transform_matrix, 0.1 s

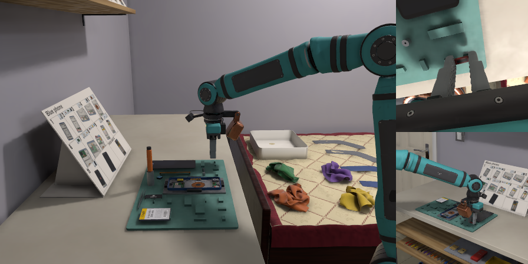R 584 -344 845, 0 0 -100, 9 -100 0, 19. Base. Camera 538 821 1274, 8 -95 -29, -100 -8 -1
matrix: 0.996 0.094 0.000 0.584 0.094 -0.996 0.000 -0.344 0.000 0.000 -1.000 0.845; gripper: 0.019
base: 0.000 0.000 0.000

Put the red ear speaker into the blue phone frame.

matrix: 0.996 0.094 0.000 0.609 0.094 -0.996 0.001 -0.298 0.000 -0.001 -1.000 0.847; gripper: 0.017
